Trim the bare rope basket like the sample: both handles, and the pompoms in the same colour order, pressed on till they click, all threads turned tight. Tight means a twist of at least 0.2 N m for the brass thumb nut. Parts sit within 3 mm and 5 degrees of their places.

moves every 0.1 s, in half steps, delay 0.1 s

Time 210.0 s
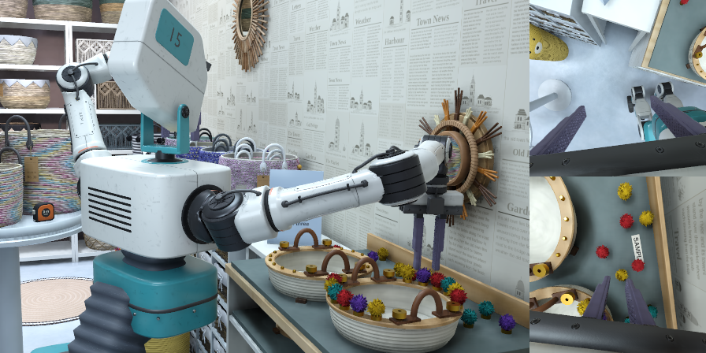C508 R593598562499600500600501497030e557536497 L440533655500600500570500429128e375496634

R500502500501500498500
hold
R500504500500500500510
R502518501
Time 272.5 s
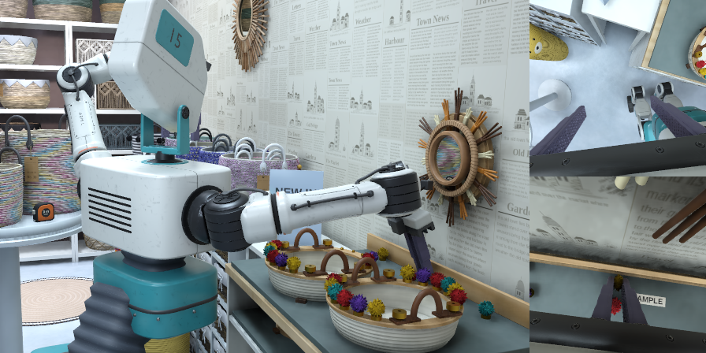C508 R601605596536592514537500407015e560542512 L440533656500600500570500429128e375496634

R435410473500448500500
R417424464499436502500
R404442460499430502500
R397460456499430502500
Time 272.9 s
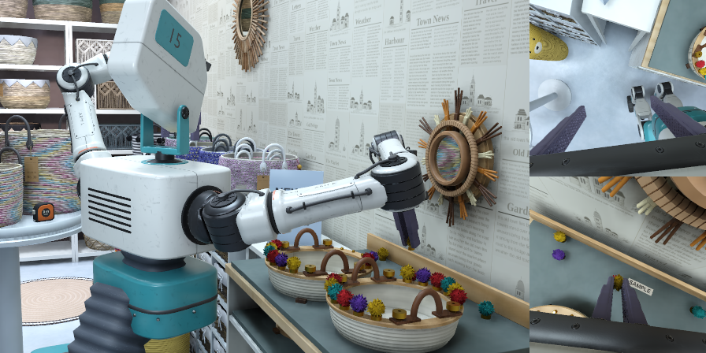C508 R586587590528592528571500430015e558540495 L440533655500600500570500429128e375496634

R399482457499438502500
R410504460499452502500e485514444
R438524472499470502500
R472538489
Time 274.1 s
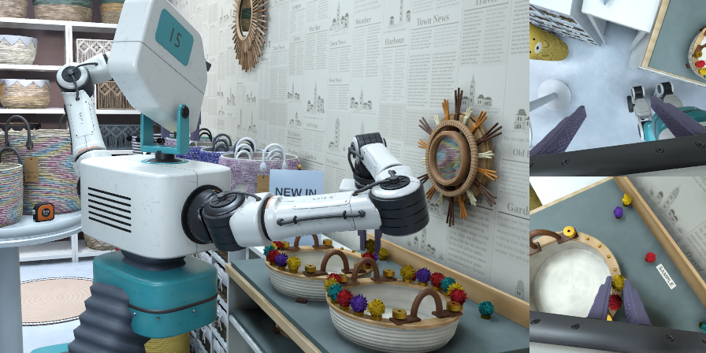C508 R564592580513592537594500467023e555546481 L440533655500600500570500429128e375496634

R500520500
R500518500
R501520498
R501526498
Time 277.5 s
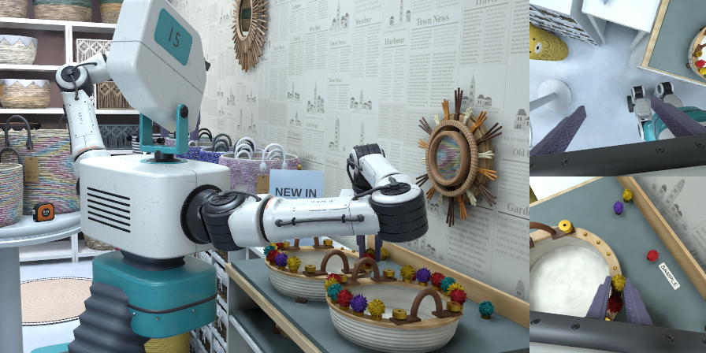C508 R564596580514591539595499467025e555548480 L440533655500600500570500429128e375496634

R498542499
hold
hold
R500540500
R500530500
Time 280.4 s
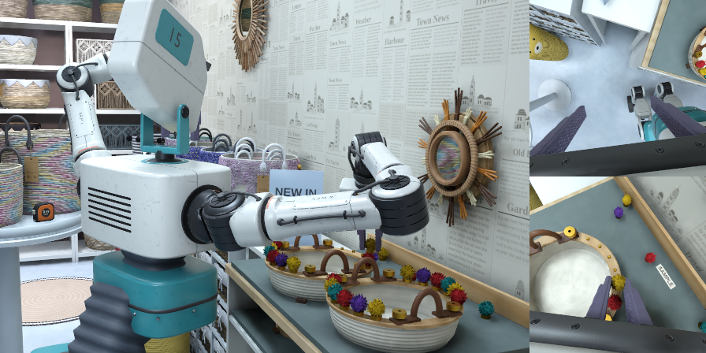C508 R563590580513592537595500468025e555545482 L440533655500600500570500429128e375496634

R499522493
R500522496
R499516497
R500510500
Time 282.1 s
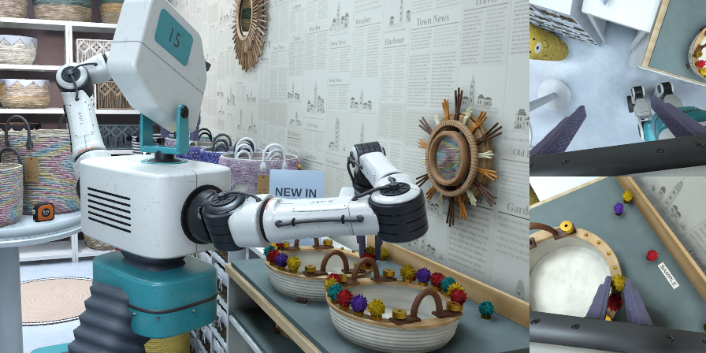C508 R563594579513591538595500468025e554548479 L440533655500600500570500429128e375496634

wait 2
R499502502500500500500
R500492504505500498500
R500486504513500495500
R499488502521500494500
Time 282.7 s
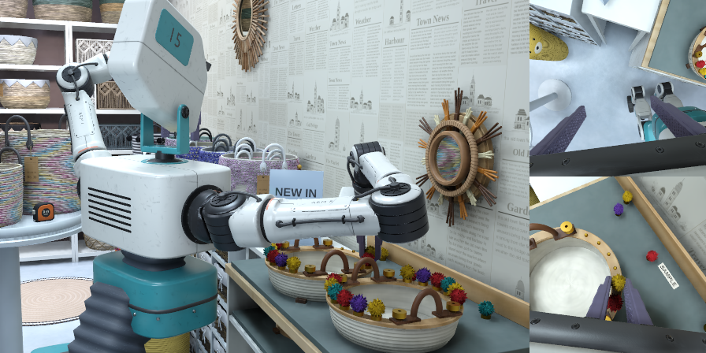C508 R563593580514590541595500468025e554548477 L440533656500600500570500429128e375496634

R498496499521500493500
R499500497519500494500
hold
hold
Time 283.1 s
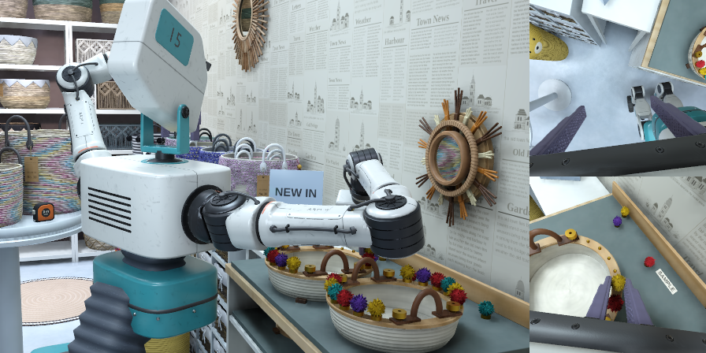C508 R563592579519582553595500467025e550552470 L440533655500600500570500429128e375496634

hold
hold
R500506500
R500510500
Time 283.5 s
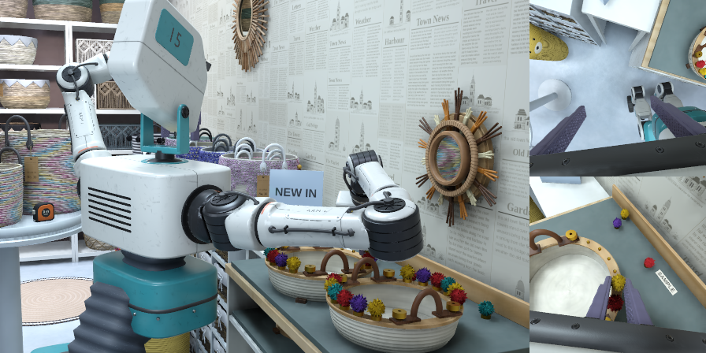C508 R563592579518582553595500467025e550552470 L440533655500600500570500429128e375496634

R501512498
R501510498
R500508500
R500508500
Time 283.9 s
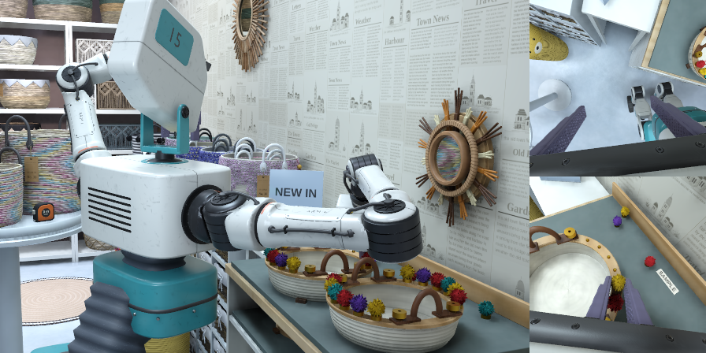C508 R563595579518583553595500468025e550553469 L440533655500600500570500429128e375496634

R502512501
R501514503
R501516503
R501520503
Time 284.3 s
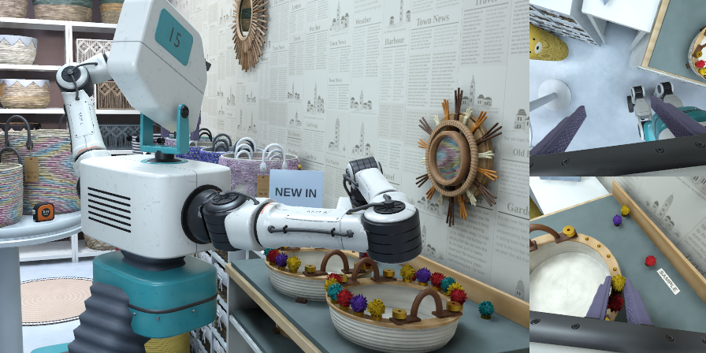C508 R563596579519582554595500467025e549553469 L440533655500600500570500429128e375496634

hold
hold
R501514503
R499508502
R499504502
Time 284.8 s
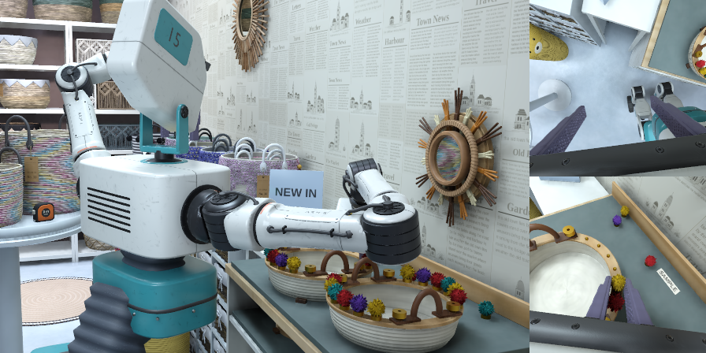C508 R564596579519582554595500467025e549554469 L440533655500600500570500429128e375496634

R500500500
hold
hold
R499500502500500500515
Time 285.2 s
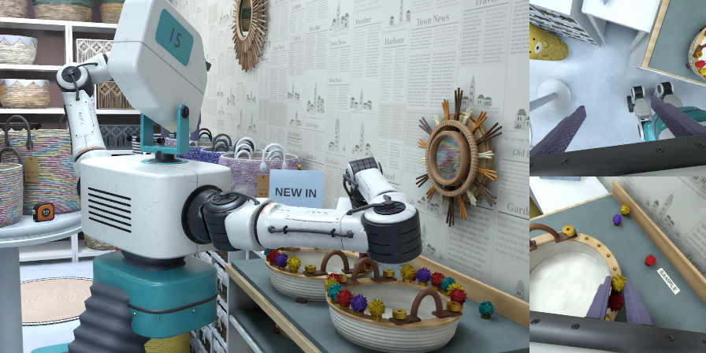C508 R563596579519582553595500467025e550553469 L440533655500600500570500429128e375496634

hold
hold
hold
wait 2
R502482496
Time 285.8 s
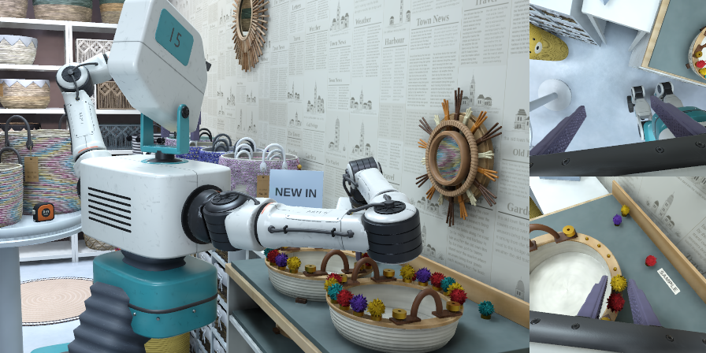C508 R563596579519582553595500467040e550553469 L440533655500600500570500429128e375496634

R507452495
R526434484497506501500
R552430463492516503500e500478504
R575450448488526505500
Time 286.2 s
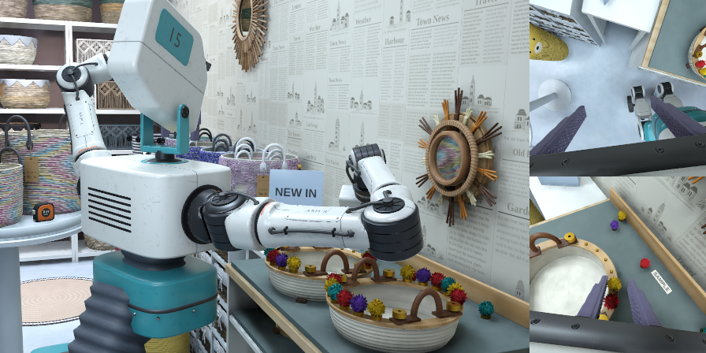C508 R568585576520583551593500464040e550550470 L440533655500600500570500429128e375496634

R589482437488534507500
R596510431485540508500
R597528429484542510500
R593540432483542512500
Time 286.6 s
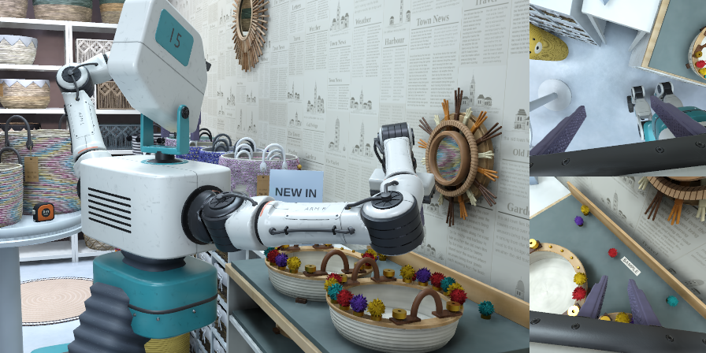C508 R587582562526589536581501441040e550550471 L440533655500600500570500429128e375496634

R591546433485544513500
R589552437488542512500e508494515
R589556437490536511500
R576550444491528509500
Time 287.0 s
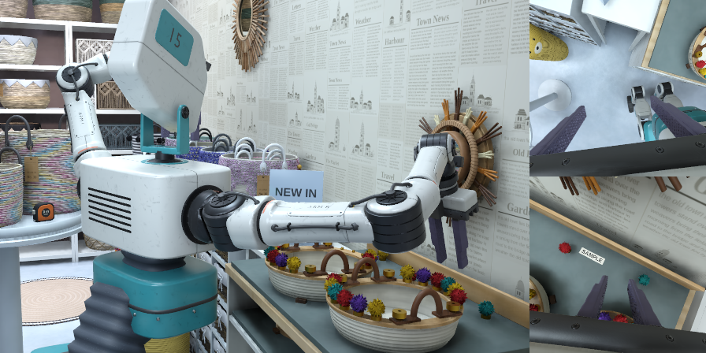C508 R608593548525595519558501419040e552549475 L440533655500600500570500429128e375496634

R558544459495520506500
R536526476497512501500
R514510489
R503502499
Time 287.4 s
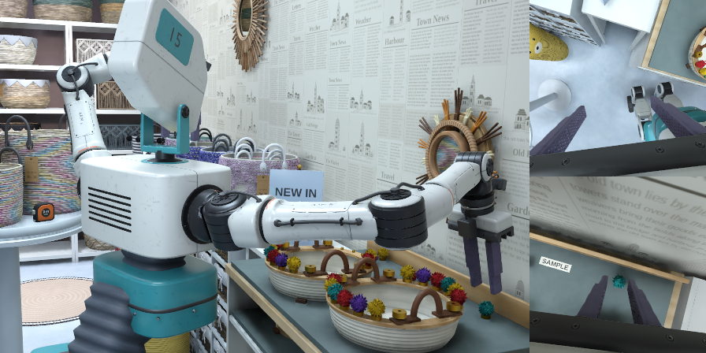C508 R618600540522597512547500412040e554550477 L440533655500600500570500429128e375496634

hold
hold
R500516500
R499532497
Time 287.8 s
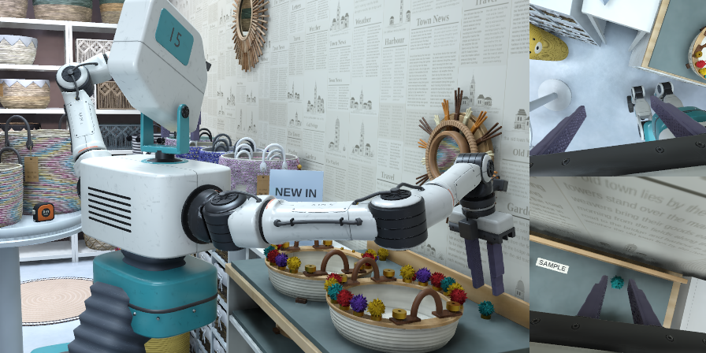C508 R619601540523596512547500412040e554550477 L440533655500600500570500429128e375496634

R499540497
R500538500
R500532500
R500524500
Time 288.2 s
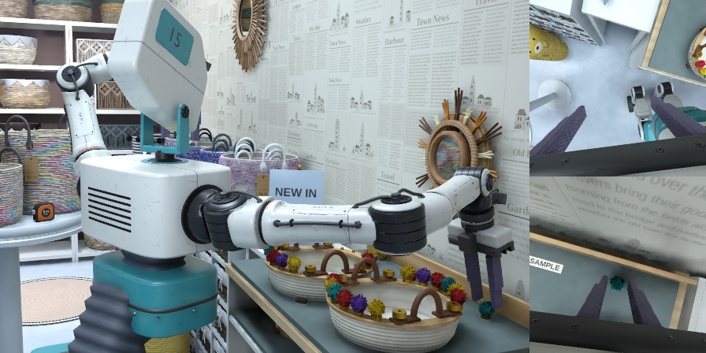C508 R618609540523597512547500412040e553552476 L440533655500600500570500429128e375496634

R500516500
R500510500
R500506500
hold
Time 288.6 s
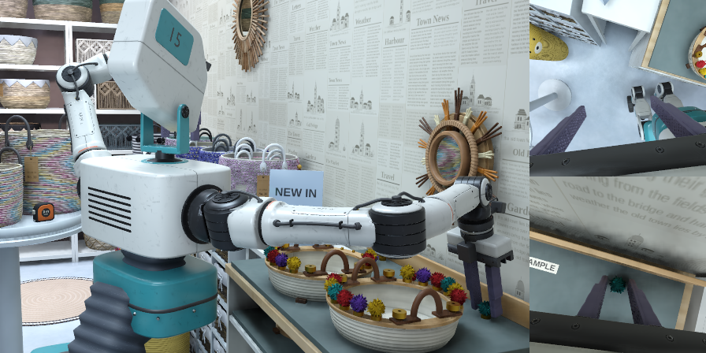C508 R618612540523597512547500412040e553553475 L440533655500600500570500429128e375496634

hold
hold
R500500500500500500460
hold
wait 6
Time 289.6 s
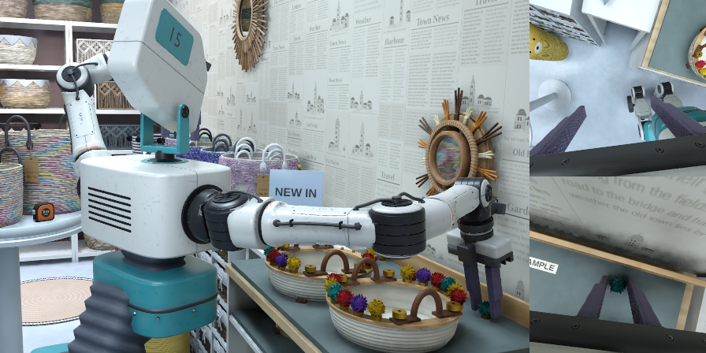C508 R618613540523597512547500412028e553553475 L440533655500600500570500429128e375496634

hold
hold
R496484505
R485458513
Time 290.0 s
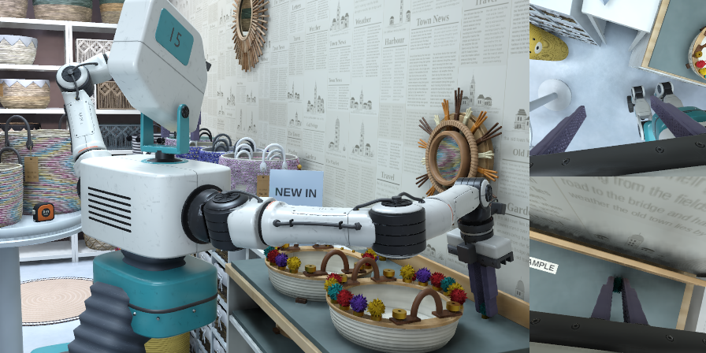C508 R618612540523597512547500412015e553553475 L440533655500600500570500429128e375496634

R468438529500492500500
R448432548500482500500
R432436562499474502500e504476515
R423446571499466502500e506474521
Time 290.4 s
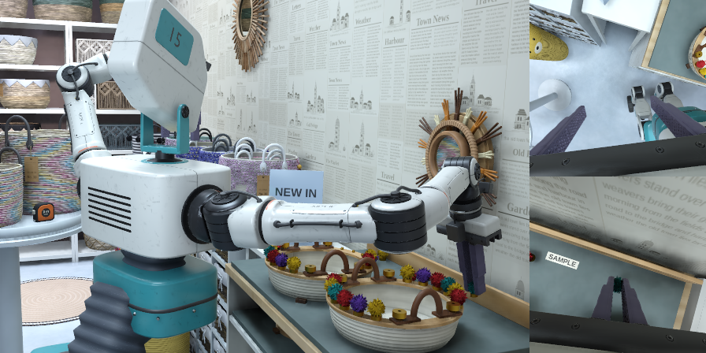C508 R609599548522596514555500416015e554549478 L440533655500600500570500429128e375496634

R420454572499460502500e506476523
R419462574500458500500
R417468578502458501500
R416472577501458503500
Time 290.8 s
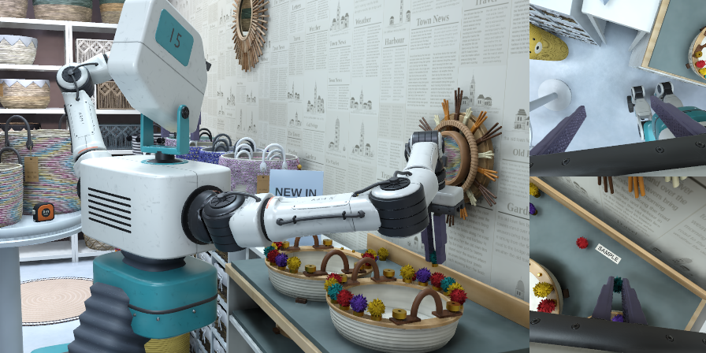C508 R591589564517596520577499437015e556544484 L440533655500600500570500429128e375496634

R416476577499460502500
R415480579500462500500
R420490572502468501500e506474547
R430502561502476501500e504480542
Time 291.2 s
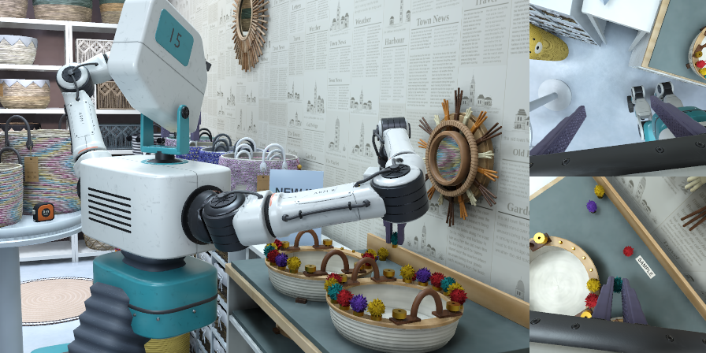C508 R572584581510597524593499463015e558539495 L440533656500600500570500429128e375496634

R452518543502484501500
R479536521
R497532505
R501516498
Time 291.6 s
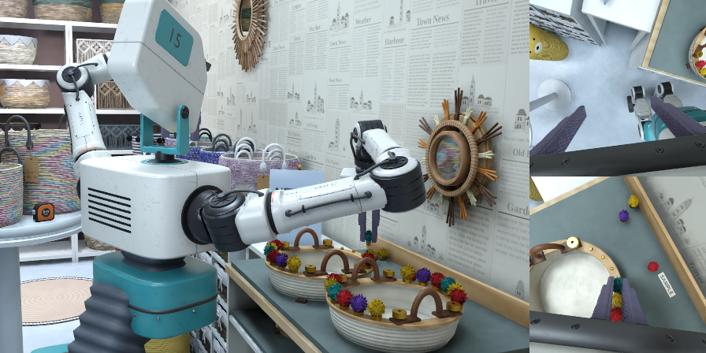C508 R564589589507597525596500472016e559540498 L440533656500600500570500429128e375496634

hold
hold
hold
hold
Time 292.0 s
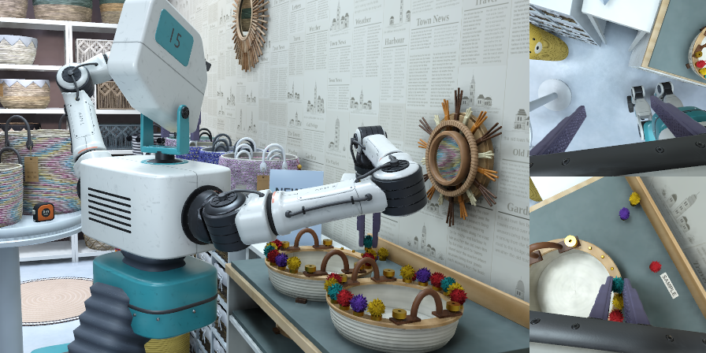C508 R564590589507597525596500471021e559540498 L440533655500600500570500429128e375496634

R503512499
R504522497
R502524496
R501520498
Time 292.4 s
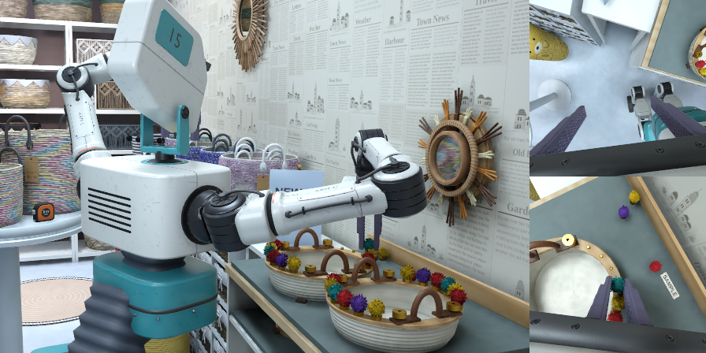C508 R564593588508597525596500471024e559542497 L440533655500600500570500429128e375496634

R500518500
R500518500
R501520498
R501520498
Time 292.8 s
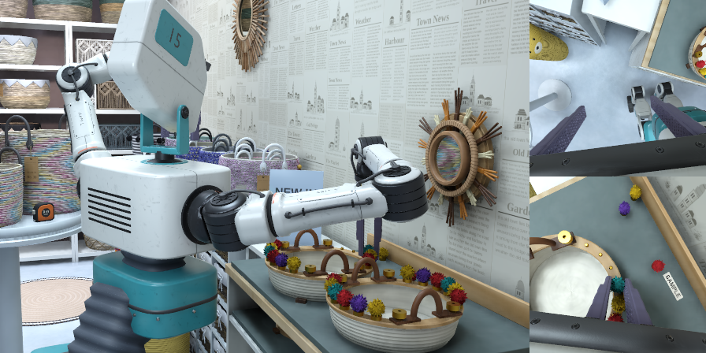C508 R564596588508596526596500471025e559543497 L440533655500600500570500429128e375496634

hold
hold
R501514498
R501508498
R501504498
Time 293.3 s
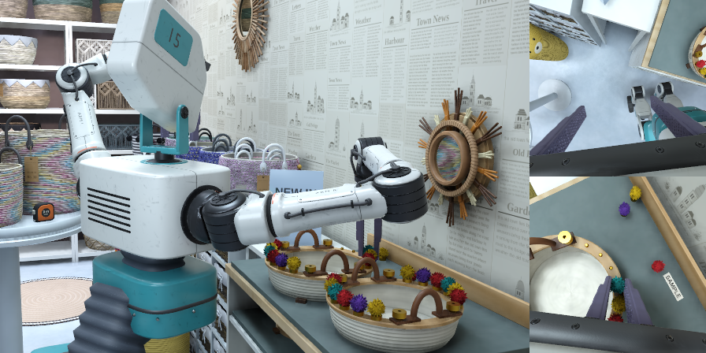C508 R564596588508596526596500471025e559543497 L440533655500600500570500429128e375496634

R501500498
hold
hold
R501500498498500499515
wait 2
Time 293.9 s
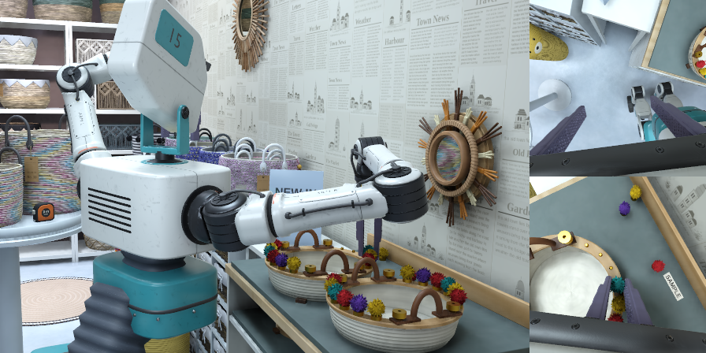C508 R564596588508596525596500471025e559543497 L440533656500600500570500429128e375496634

hold
hold
hold
R504482502
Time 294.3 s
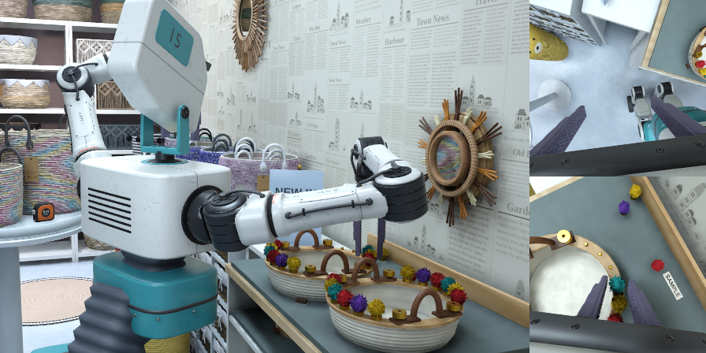C508 R564596588508597525596500471040e559543497 L440533655500600500570500429128e375496634

R508450502
R526438506500520500500e496470518
R557450515500556500500e496466531
R576480517500580500500e499474544
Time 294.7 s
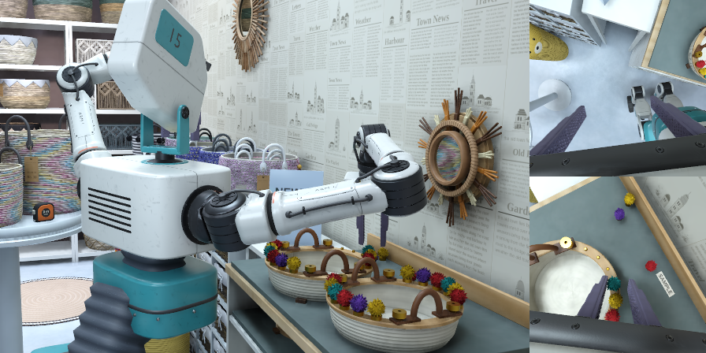C508 R569586589511597524592500460040e558537501 L440533655500600500570500429128e375496634

R573514514500588500500e500488545
R567538513500590500500e501498547
R563554513500590500500e502504555
R553558510501578498500
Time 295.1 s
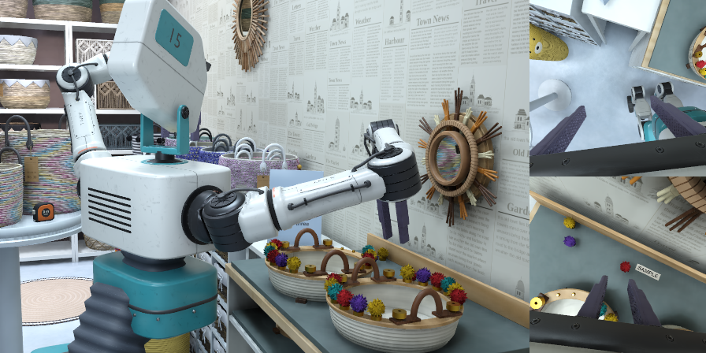C508 R585590593522597512546500411040e559536513 L440533655500600500570500429128e375496634

R539556508501558498500
R522540504501534498500
R508518502501514498500
hold
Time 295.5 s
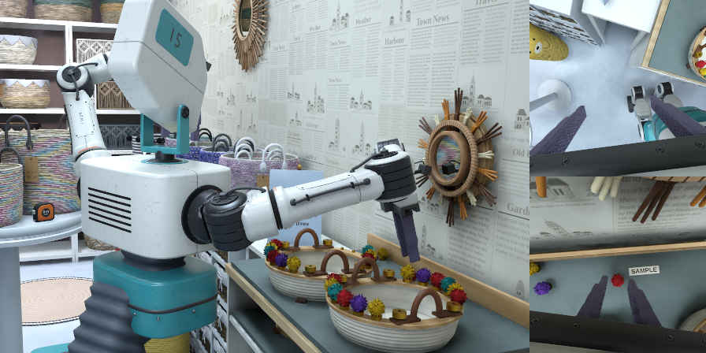C508 R592600594526597502510500400040e559539519 L440533656500600500570500429128e375496634

hold
hold
R501514498
R501530498
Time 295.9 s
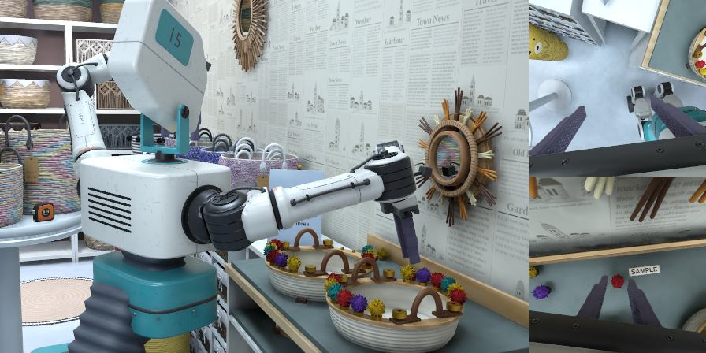C508 R592601594526597502509500400040e559539519 L440533655500600500570500429128e375496634

R501540498
R500538500
R500532500
R499524502
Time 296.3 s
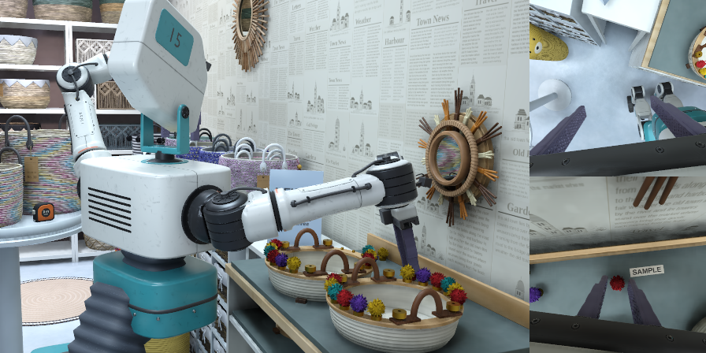C508 R592609594526597502509500400040e560543518 L440533655500600500570500429128e375496634

R499516502
R500512500
hold
hold
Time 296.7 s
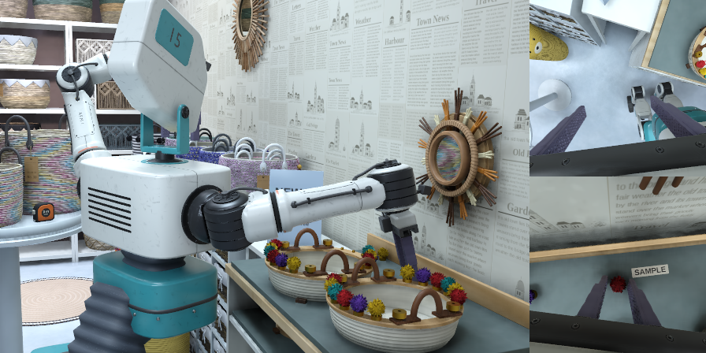C508 R592612594526597502510500400040e560544518 L440533655500600500570500429128e375496634

hold
R500500500500500500460
hold
hold
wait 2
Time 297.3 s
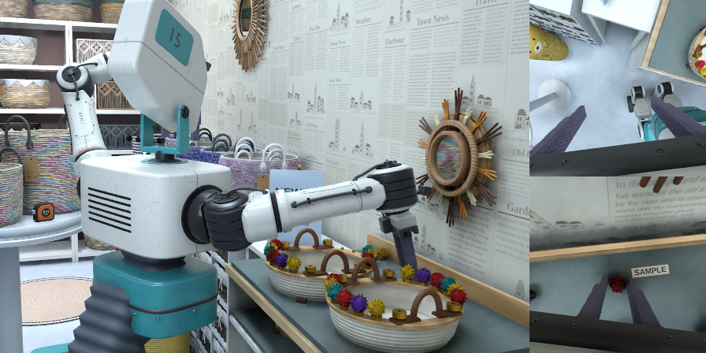C508 R592612594526597502510500400025e560544518 L440533655500600500570500429128e375496634

hold
R496482500
R488452501500502500500
R477428502500524500500
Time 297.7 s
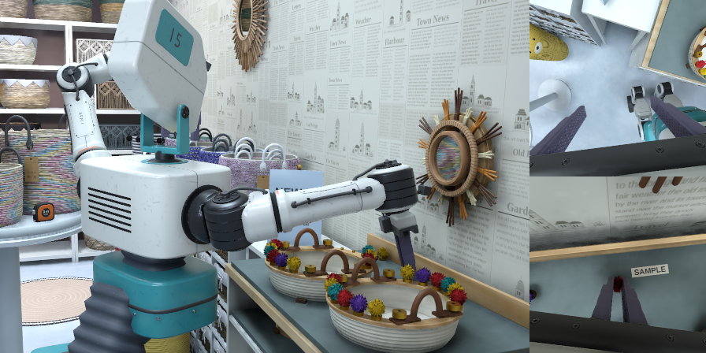C508 R592609594526597502509500400015e560542518 L440533655500600500570500429128e375496634

R458418504500558500500
R447426503500580500500e478452549
R443440503500588500500e474456552
R441450502499590502500
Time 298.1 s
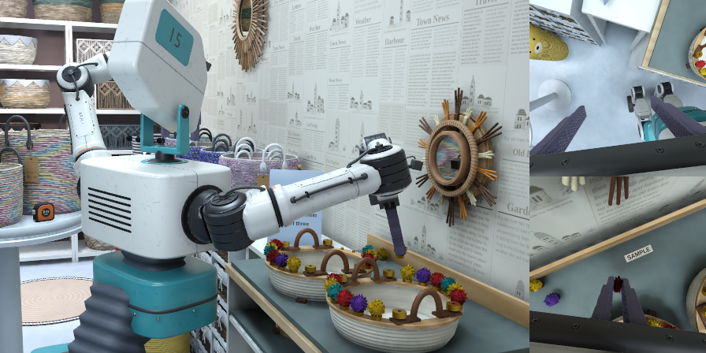C508 R582593594525597491464500407015e555532527 L440533656500600500570500429128e375496634

R436458504499588502500e474468549
R430470506500582500500e471460537
R428486505501572498500e472460526
R445508504500552500500e481478515
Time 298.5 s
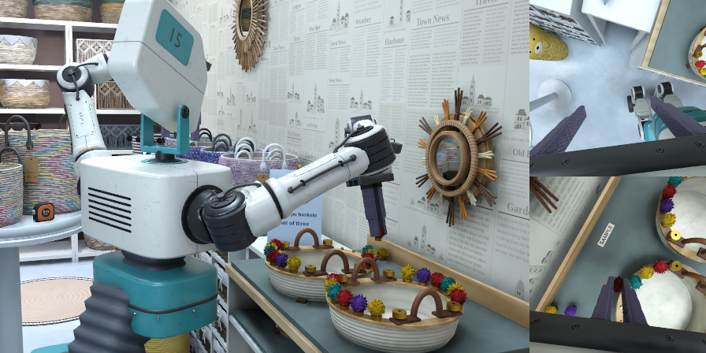C508 R567585595514597478415500447015e549524536 L440533655500600500570500429128e375496634

R475530501
R494534499
R500518500502500501500
hold
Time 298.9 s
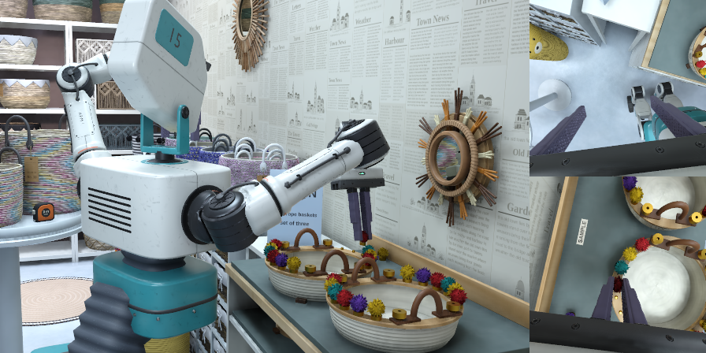C508 R562590595510597476408500462017e549525537 L440533655500600500570500429128e375496634

hold
hold
R502512501
R504524502
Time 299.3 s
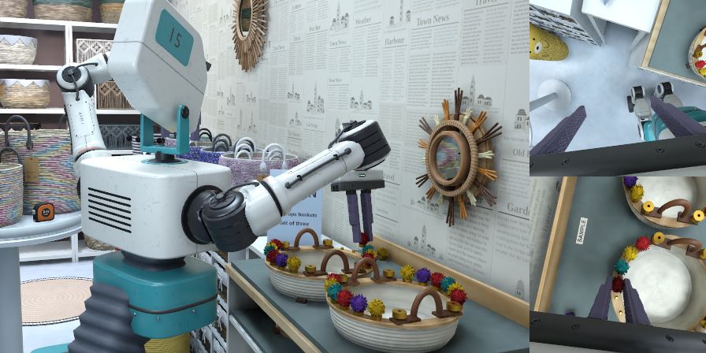C508 R562590596510597476408500462022e549525537 L440533655500600500570500429128e375496634

R502524501
R500520500
R500518500
R500518500
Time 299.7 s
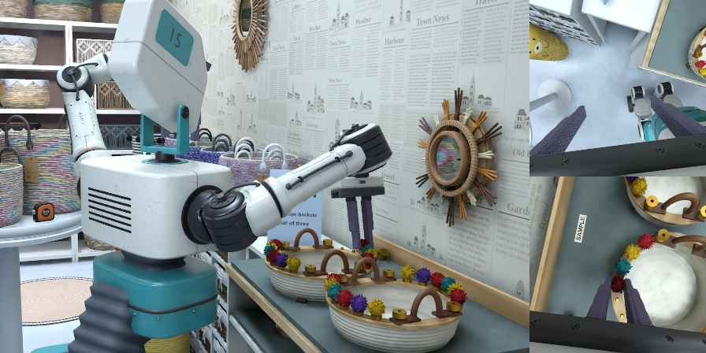C508 R562595596510597476408500462024e550527537 L440533655500600500570500429128e375496634

R500518500
R500520500
hold
hold
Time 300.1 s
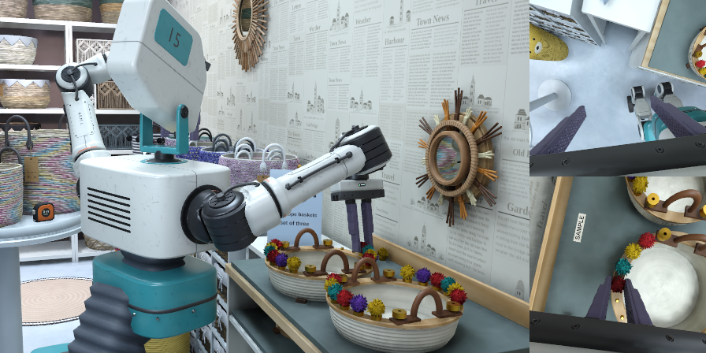C508 R562596596510597476408500462025e550528537 L440533655500600500570500429128e375496634

R500514500
R500508500
R500504500
R500500500
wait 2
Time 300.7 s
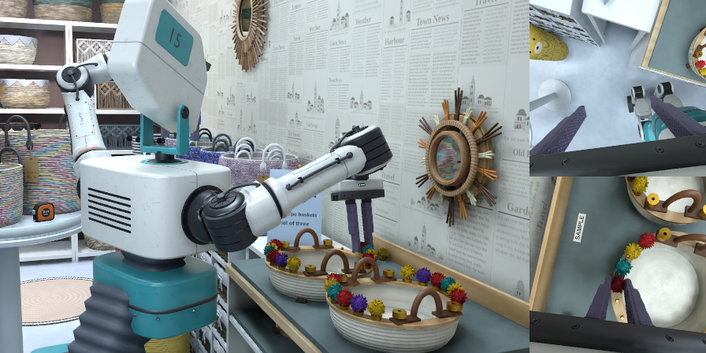C508 R562596596510597476407500462025e550528537 L440533655500600500570500429128e375496634

R500500500500500500515
hold
hold
hold
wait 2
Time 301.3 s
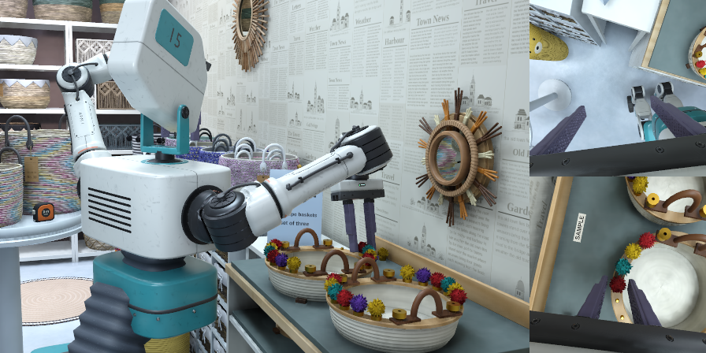C508 R562596596510597476408500462040e550528537 L440533655500600500570500429128e375496634

R501484503
R503456508
R511440528500486500500
R521444557500460500500
